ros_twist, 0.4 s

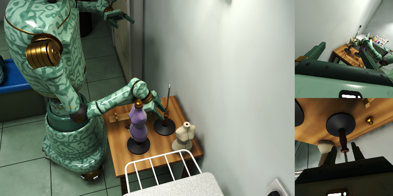R 556 -240 102, 61 -13 -78, 21 98 0, 46. L 363 252 313, 67 -74 -7, -72 -67 16, 110. Base. Camera 428 -1039 1093, 4 68 -74, 100 -3 3

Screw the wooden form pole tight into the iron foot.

right_twist: {linear: {x: -0.047, y: 0.047, z: 0.063}, angular: {x: -0.21, y: -0.06, z: 0.37}}
right_gripper: {position: 0.033}
left_twist: {linear: {x: 0.000, y: 0.000, z: 0.000}, angular: {x: 0.00, y: 0.00, z: 0.00}}
left_gripper: {position: 0.110}
cmd_vel: {linear: {x: 0.000, y: 0.000}, angular: {z: 0.000}}
